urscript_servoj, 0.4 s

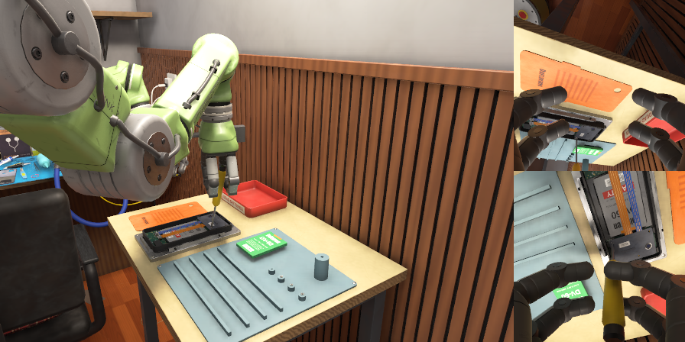R joints -34 34 -1 79 120 148 89, 505 93 926, 0 0 -100, 42 91 0, 8, tips 18 -12 131, 18 12 130, -18 12 130, -18 -12 131. L joints 30 -3 60 40 158 130 -60, 505 324 896, 9 -41 -91, 98 22 0, 60, tips 18 38 139, 18 -38 139, -18 -38 138, -18 38 138. Torso joints 769. Base. Camera 116 -478 1218, 61 72 -34, 76 -65 0
servoj([-0.6008, 0.5940, -0.0142, 1.3872, 2.0912, 2.5782, 1.5570]) # right
rq_move(239) # right
set_thumb([0.018, -0.012, 0.131]) # right
set_index([0.018, 0.012, 0.130]) # right
set_middle([-0.018, 0.012, 0.130]) # right
set_ring([-0.018, -0.012, 0.131]) # right
servoj([0.5196, -0.0474, 1.0434, 0.6913, 2.7546, 2.2605, -1.0437]) # left
rq_move(134) # left
set_thumb([0.018, 0.038, 0.139]) # left
set_index([0.018, -0.038, 0.139]) # left
set_middle([-0.018, -0.038, 0.138]) # left
set_ring([-0.018, 0.038, 0.138]) # left
set_torso([0.769])
set_base([0.000, 0.000, 0.0000])

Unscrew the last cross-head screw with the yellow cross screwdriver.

servoj([-0.6106, 0.5836, -0.0221, 1.4156, 2.0642, 2.6102, 1.8891]) # right
set_index([0.018, 0.012, 0.131]) # right
set_middle([-0.018, 0.013, 0.131]) # right
set_middle([-0.018, -0.038, 0.139]) # left
set_ring([-0.018, 0.038, 0.139]) # left
